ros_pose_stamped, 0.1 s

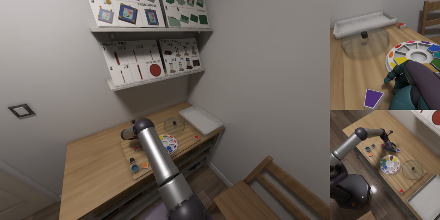R 692 -109 61, 54 -42 -73, -61 -79 0, 37, tips 15 11 124, 15 83 126, 6 43 74, -10 41 66, -21 39 60. Base. Camera 19 109 831, 69 -42 -59, -51 -86 0
pose: {position: {x: 0.6922, y: -0.1094, z: 0.0613}, orientation: {x: 0.881, y: -0.299, z: 0.348, w: 0.119}}
gripper: {position: 0.0373}
thumb: {thumb_x: 0.0154, thumb_y: 0.0109, thumb_z: 0.1242}
index: {index_x: 0.0150, index_y: 0.0830, index_z: 0.1256}
middle: {middle_x: 0.0062, middle_y: 0.0434, middle_z: 0.0740}
ring: {ring_x: -0.0097, ring_y: 0.0406, ring_z: 0.0656}
little: {little_x: -0.0214, little_y: 0.0387, little_z: 0.0598}
base: {forward: 0.0000, left: 0.0000, turn_left: 0.000}

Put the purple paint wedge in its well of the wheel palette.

pose: {position: {x: 0.6947, y: -0.1120, z: 0.0565}, orientation: {x: 0.880, y: -0.299, z: 0.348, w: 0.119}}
gripper: {position: 0.0332}
thumb: {thumb_x: 0.0154, thumb_y: 0.0159, thumb_z: 0.1242}
index: {index_x: 0.0150, index_y: 0.0790, index_z: 0.1256}
middle: {middle_x: 0.0062, middle_y: 0.0434, middle_z: 0.0741}
little: {little_x: -0.0212, little_y: 0.0387, little_z: 0.0599}
base: {forward: 0.0000, left: 0.0002, turn_left: 0.000}
